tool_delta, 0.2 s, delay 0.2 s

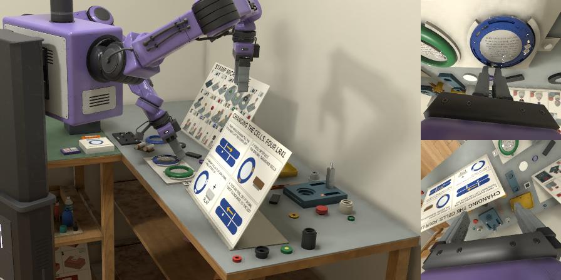R 103 405 1763, 0 100 0, -6 0 100, 94. L -74 705 1982, 50 86 8, -17 0 99, 13. Base. Camera 742, 1 31 95, 100 -4 0

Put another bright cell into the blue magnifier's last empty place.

R500500500 L501496500 B500500500
